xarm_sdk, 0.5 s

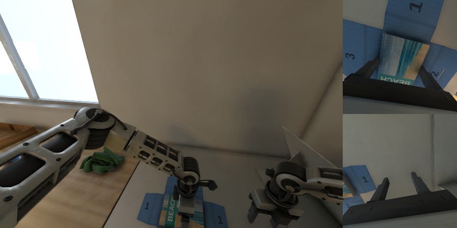R 404 -232 47, 0 4 -100, 4 -100 -4, 60. L 396 20 19, 0 0 -100, -100 -5 0, 102. Base. Camera 131 18 532, 89 18 -41, 20 -98 0
right.set_servo_cartesian([404.4, -232.0, 47.0, -177.6, -0.3, 2.1])
right.set_gripper_position(463)
left.set_servo_cartesian([396.1, 20.2, 19.5, 179.8, 0.3, -87.1])
left.set_gripper_position(785)
base.move(0.0, 0.0, 0.0)

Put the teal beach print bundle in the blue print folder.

right.set_servo_cartesian([404.4, -232.1, 47.1, -177.6, -0.3, 2.1])
left.set_servo_cartesian([395.5, 21.2, 19.4, 179.8, 0.2, -87.0])
left.set_gripper_position(850)
base.move(-0.2, 0.0, 0.0)
